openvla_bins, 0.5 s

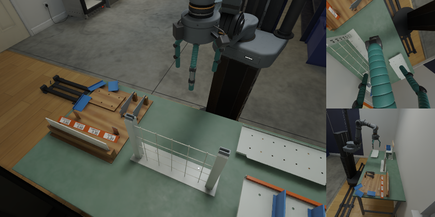R 104 -111 626, 4 67 74, 24 -73 64, 128. Base. Camera 768, -3 -66 -75

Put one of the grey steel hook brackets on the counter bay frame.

129 155 159 128 128 128 255 128 128 128
